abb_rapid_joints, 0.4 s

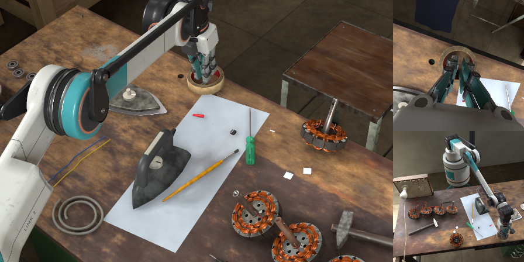R joints -63 78 105 0 79 12, 453 827 45, 8 16 -98, 78 -63 -4, 12. Torso joints 27. Camera 420 -417 1102, 0 70 -71, 99 -7 -8
MoveAbsJ [-62.9,78.2,105.4,-0.1,79.2,12.0], vmax, fine, tool0;
g_MoveTo 11.8;
Set_torso [27.0];

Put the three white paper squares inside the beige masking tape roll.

MoveAbsJ [-59.9,74.2,102.1,-0.1,86.1,6.0], vmax, fine, tool0;
